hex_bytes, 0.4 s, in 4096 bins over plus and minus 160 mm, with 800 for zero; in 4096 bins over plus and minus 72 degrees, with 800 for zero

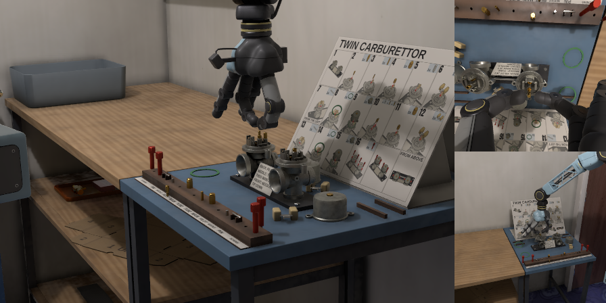R 54 313 1465, 1 100 0, -45 1 89, 13, tips 0 -19 158, 30 124 157, 0 17 160, -30 121 160. Base. Camera 1232, -1 24 97, 100 3 0

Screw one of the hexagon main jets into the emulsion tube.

8747FD7DE7FF7FF7B9E398007E2802800800800800818801800800800800800800
